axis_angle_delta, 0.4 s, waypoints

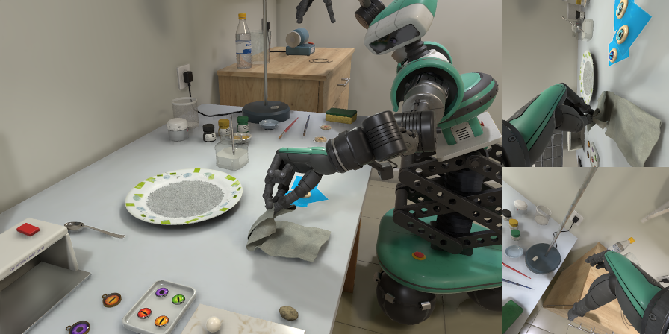R 522 28 323, 0 0 -100, 100 0 0, 96, tips 15 -12 123, 21 106 124, 4 106 125, -13 107 122, -28 104 102. L 400 856 67, 48 52 -71, -81 58 -12, 0, tips 15 -39 125, 24 -49 125, 3 -44 124, -10 -43 56, -22 -42 51. Camera 210 1420 414, 35 -84 -42, -93 -37 -3

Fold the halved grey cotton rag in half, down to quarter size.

right position: 0.0 0.0 0.0; rotation: 0.05 -1.00 0.00 0.1
left position: -3.3 0.3 -0.6; rotation: -0.57 -0.80 -0.17 2.1; thumb: 0.2 -1.8 -0.7; index: -0.4 1.0 -0.4; middle: 0.2 0.5 -0.3; ring: 0.0 0.0 0.0; little: 0.0 0.0 0.0
